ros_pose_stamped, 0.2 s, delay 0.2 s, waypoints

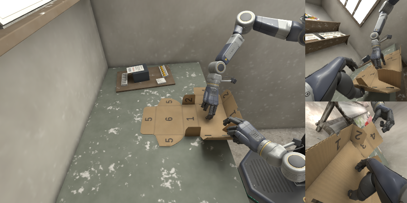R 567 -38 868, 25 0 -97, 9 100 2, 67, tips 13 8 124, 22 90 125, 6 89 125, -10 41 64, -21 39 58. L 533 198 979, 39 -60 -70, -38 59 -71, 61, tips 15 -8 124, 24 -84 125, 6 -84 125, -9 -40 66, -21 -39 59. Base. Camera 793 697 1575, 7 -77 -64, -100 -2 -9
right_pose: {position: {x: 0.5670, y: -0.0379, z: 0.8676}, orientation: {x: 0.044, y: 0.991, z: 0.003, w: 0.126}}
right_gripper: {position: 0.0667}
right_thumb: {thumb_x: 0.0133, thumb_y: 0.0075, thumb_z: 0.1240}
right_index: {index_x: 0.0217, index_y: 0.0898, index_z: 0.1245}
right_middle: {middle_x: 0.0062, middle_y: 0.0885, middle_z: 0.1248}
right_ring: {ring_x: -0.0096, ring_y: 0.0405, ring_z: 0.0643}
right_little: {little_x: -0.0209, little_y: 0.0389, little_z: 0.0582}
left_pose: {position: {x: 0.5334, y: 0.1979, z: 0.9792}, orientation: {x: -0.261, y: 0.885, z: -0.370, w: 0.111}}
left_gripper: {position: 0.0610}
left_thumb: {thumb_x: 0.0146, thumb_y: -0.0079, thumb_z: 0.1242}
left_index: {index_x: 0.0237, index_y: -0.0840, index_z: 0.1250}
left_middle: {middle_x: 0.0062, middle_y: -0.0838, middle_z: 0.1248}
left_ring: {ring_x: -0.0094, ring_y: -0.0399, ring_z: 0.0659}
left_little: {little_x: -0.0213, little_y: -0.0387, little_z: 0.0592}
base: {forward: 0.0000, left: 0.0000, turn_left: 0.000}

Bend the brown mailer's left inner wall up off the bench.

right_pose: {position: {x: 0.5636, y: -0.0404, z: 0.8581}, orientation: {x: 0.041, y: 0.992, z: -0.004, w: 0.122}}
right_gripper: {position: 0.0675}
right_thumb: {thumb_x: 0.0147, thumb_y: 0.0062, thumb_z: 0.1242}
right_index: {index_x: 0.0237, index_y: 0.0881, index_z: 0.1256}
right_middle: {middle_x: 0.0062, middle_y: 0.0887, middle_z: 0.1248}
right_ring: {ring_x: -0.0096, ring_y: 0.0406, ring_z: 0.0644}
right_little: {little_x: -0.0211, little_y: 0.0393, little_z: 0.0576}
left_pose: {position: {x: 0.5375, y: 0.1268, z: 1.0100}, orientation: {x: -0.228, y: 0.904, z: -0.349, w: 0.090}}
left_gripper: {position: 0.0587}
left_thumb: {thumb_x: 0.0146, thumb_y: -0.0105, thumb_z: 0.1242}
left_index: {index_x: 0.0237, index_y: -0.0838, index_z: 0.1250}
left_middle: {middle_x: 0.0062, middle_y: -0.0840, middle_z: 0.1248}
left_ring: {ring_x: -0.0095, ring_y: -0.0399, ring_z: 0.0659}
left_little: {little_x: -0.0211, little_y: -0.0387, little_z: 0.0593}
base: {forward: 0.0006, left: 0.0000, turn_left: 0.000}
